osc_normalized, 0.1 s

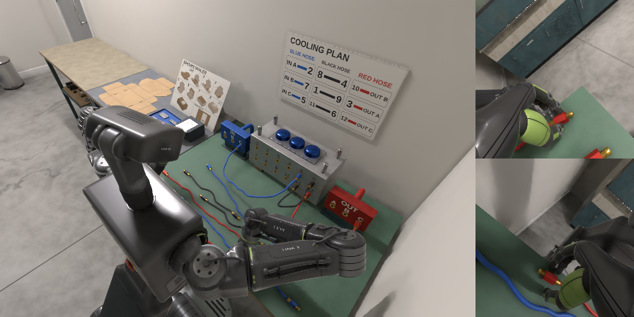R 201 -197 16, 7 -7 -100, -99 -13 -6, 33, tips 15 24 125, 24 74 125, 6 70 124, -10 41 63, -22 40 56. L 200 382 15, 7 7 -100, 99 -13 6, 10, tips 15 -35 124, 25 -60 126, 6 -59 124, -10 -42 56, -22 -42 51. Base. Camera -85 -413 922, 52 49 -70, 70 -72 2

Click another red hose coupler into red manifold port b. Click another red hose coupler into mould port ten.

[0.002, 0.002, 0.019, 0.009, -0.004, 0.000, 0.28, 0.000, 0.000, 0.000, 0.002, -0.013, 0.000, 0.003, 0.007, 0.003, 0.000, 0.000, 0.000, 0.000, 0.000, 0.000, 0.000, 0.000, 0.000, 0.000, 0.000, 0.000, 1.00, 0.000, 0.000, 0.000, 0.000, 0.000, 0.000, 0.000, 0.000, 0.000, 0.000, 0.000, 0.000, 0.000, 0.000, 0.000, 0.000, 0.000, 0.000]
